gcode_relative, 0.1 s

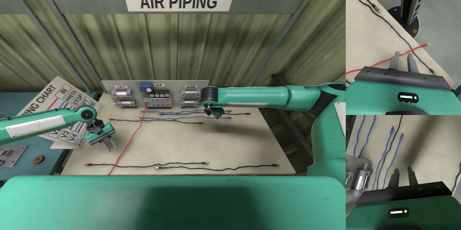R 529 -241 166, 24 -43 -87, -87 -49 1, 24. L 346 310 119, -40 -30 -86, -59 81 -1, 24. Base. Head 0 53. Camera 129 1 690, 60 0 -80, 0 -100 0

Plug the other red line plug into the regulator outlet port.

T2 G91 G1 X-9.1 Y2.3 Z-3.0 A0.0 B0.0 C-4.2 S23.6
